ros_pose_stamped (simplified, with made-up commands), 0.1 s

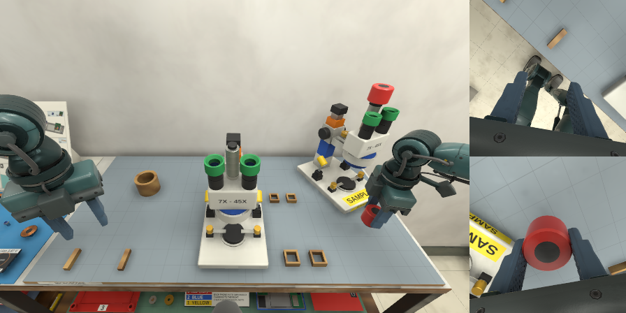R 436 -370 893, 0 0 -100, -97 26 0, 46. L 352 266 1002, 0 0 -100, 48 -88 0, 46. Base. Head -2 38. Camera 116 -3 1336, 79 -3 -61, -3 -100 0
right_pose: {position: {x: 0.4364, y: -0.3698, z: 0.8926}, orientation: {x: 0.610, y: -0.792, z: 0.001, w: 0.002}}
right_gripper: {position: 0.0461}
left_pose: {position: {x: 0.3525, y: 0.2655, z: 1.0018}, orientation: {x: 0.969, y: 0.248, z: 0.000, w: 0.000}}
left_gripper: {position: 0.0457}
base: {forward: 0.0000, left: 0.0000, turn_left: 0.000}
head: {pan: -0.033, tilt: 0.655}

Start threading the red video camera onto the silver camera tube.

right_pose: {position: {x: 0.4369, y: -0.3528, z: 0.9276}, orientation: {x: 0.651, y: -0.759, z: 0.001, w: 0.002}}
right_gripper: {position: 0.0335}
left_pose: {position: {x: 0.3524, y: 0.2656, z: 1.0018}, orientation: {x: 0.969, y: 0.248, z: 0.000, w: 0.000}}
